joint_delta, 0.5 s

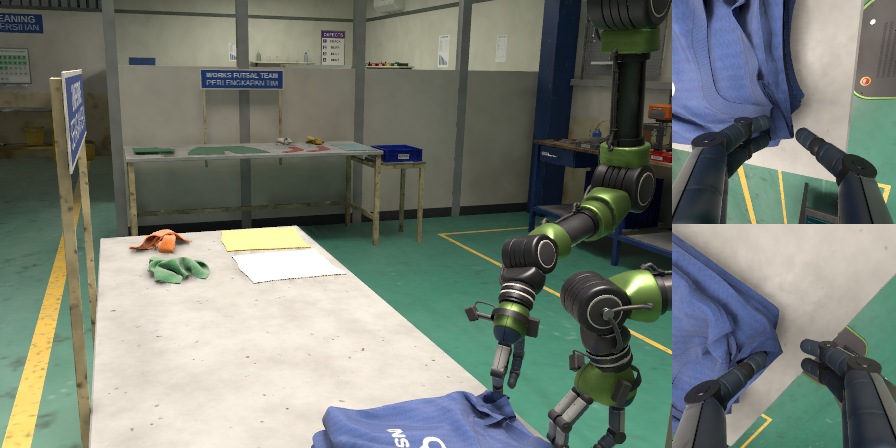R joints -21 -16 97 18 -41 149, 398 -81 900, 7 -1 -100, -75 -66 -5, 36, tips 0 -27 145, 12 26 146, -12 26 146. L joints -18 -6 89 1 -105 8, 404 126 892, 31 -3 -95, -93 18 -31, 27, tips 0 21 145, 12 -23 147, -12 -23 146. Torso joints 840. Base. Camera 1036 801 1441, -33 -91 -23, -94 34 1

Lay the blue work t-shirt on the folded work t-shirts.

R499487509501503500501t500500500i500500500m500500500 L499485515500500501509t500505500i500497500m500498500 B500500500
